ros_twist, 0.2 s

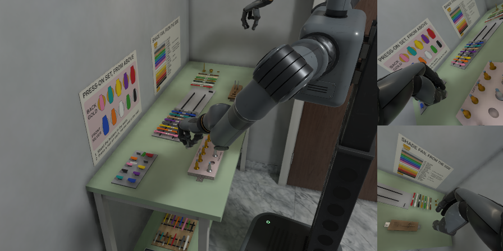R 436 -423 353, -1 0 -100, 97 -25 0, 22, tips 17 28 124, 25 66 125, 6 66 124, -13 40 66. L 410 281 129, 20 -6 -98, -94 26 -21, 2, tips 17 -37 123, 24 -55 124, 6 -57 124, -13 -42 57. Base. Camera -5 1107 790, 38 -75 -54, -89 -45 0

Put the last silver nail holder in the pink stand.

right_twist: {linear: {x: 0.000, y: 0.000, z: 0.000}, angular: {x: 0.00, y: 0.00, z: 0.00}}
right_gripper: {position: 0.022}
right_thumb: {thumb_x: 0.000, thumb_y: 0.000, thumb_z: 0.000}
right_index: {index_x: 0.000, index_y: 0.000, index_z: 0.000}
right_middle: {middle_x: 0.000, middle_y: 0.000, middle_z: 0.000}
right_ring: {ring_x: 0.000, ring_y: 0.000, ring_z: 0.000}
left_twist: {linear: {x: -0.137, y: -0.099, z: -0.028}, angular: {x: -0.03, y: 0.00, z: -0.83}}
left_gripper: {position: 0.001}
left_thumb: {thumb_x: 0.000, thumb_y: 0.000, thumb_z: 0.000}
left_index: {index_x: 0.000, index_y: 0.000, index_z: 0.000}
left_middle: {middle_x: 0.000, middle_y: 0.000, middle_z: 0.000}
left_ring: {ring_x: 0.000, ring_y: 0.000, ring_z: 0.000}
cmd_vel: {linear: {x: 0.000, y: 0.000}, angular: {z: 0.00}}
